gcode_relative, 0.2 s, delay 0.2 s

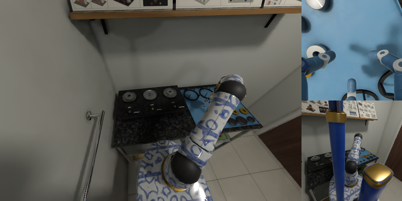R 468 -418 88, 0 0 -100, 93 37 0, 65, tips 0 -41 146, 35 20 146, -35 20 147. Base. Camera 17 141 761, 64 -9 -76, -13 -99 0

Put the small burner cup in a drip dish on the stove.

G91 G1 X-16.2 Y-26.5 Z-16.2 A0.3 B0.0 C3.1 S65.1
